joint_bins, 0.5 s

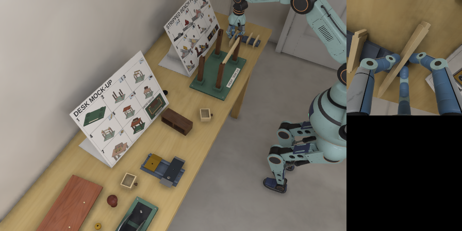R joints 18 43 66 3 61 -19, 577 -193 32, 0 0 -100, 100 0 0, 20, tips 0 -17 147, 16 9 147, -16 9 147. Torso joints 226. Base. Camera 224 1213 1167, 28 -53 -80, -88 -47 1

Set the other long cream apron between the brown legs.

128 128 128 128 128 128 18 128 128 128 124 126 128 129 127 128 128 128 128 128
